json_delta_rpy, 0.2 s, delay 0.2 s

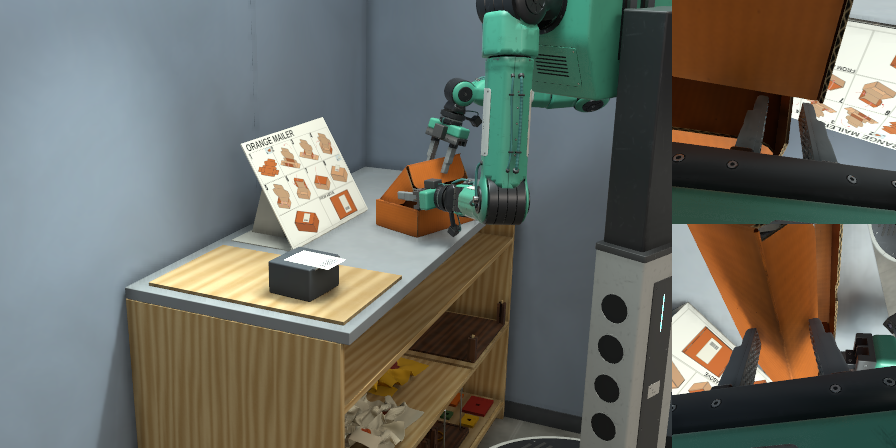R 531 -21 165, 12 26 -96, -99 -6 -14, 47. L 520 101 109, 99 5 -12, -5 100 -1, 30. Base. Camera -1119 1672 730, 74 -60 -30, -63 -78 0

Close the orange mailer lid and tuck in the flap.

{"right": {"position": {"x": -0.2, "y": 0.3, "z": 1.0}, "rotation": {"roll": -0.3, "pitch": -0.3, "yaw": -0.4}, "grip": 0.42}, "left": {"position": {"x": -22.0, "y": 10.5, "z": 3.4}, "rotation": {"roll": -3.9, "pitch": 5.0, "yaw": -1.9}, "grip": 0.00}}
